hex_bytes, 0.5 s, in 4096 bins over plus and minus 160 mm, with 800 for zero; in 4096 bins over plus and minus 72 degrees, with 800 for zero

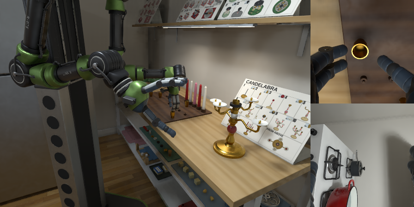R 52 193 471, 90 14 -42, 13 -99 -6, 126, tips 0 -75 146, 12 74 147, -12 74 147. L 108 451 1128, 0 100 0, -31 0 95, 42, tips 0 30 145, 12 -29 146, -12 -29 146. Base. Camera 535, 0 36 93, 100 0 0

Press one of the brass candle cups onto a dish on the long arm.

8008008008008008000008008008008008008008008008008027E78728047F37F2A9C800800800800800800800800800800800800
